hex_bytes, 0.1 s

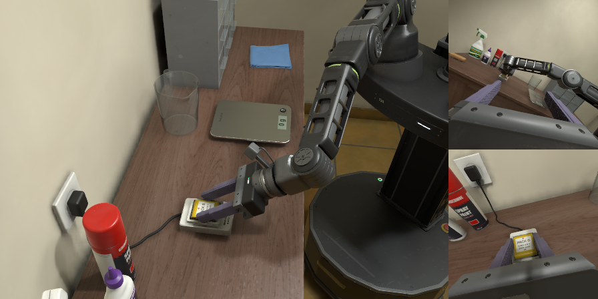R -39 723 589, -80 59 11, 13 0 99, 49. L 481 561 599, -98 7 20, 17 -30 94, 110. Camera 770, 0 68 73, 100 0 0

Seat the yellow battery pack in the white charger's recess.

8008018008008008006F7800801800800800800000
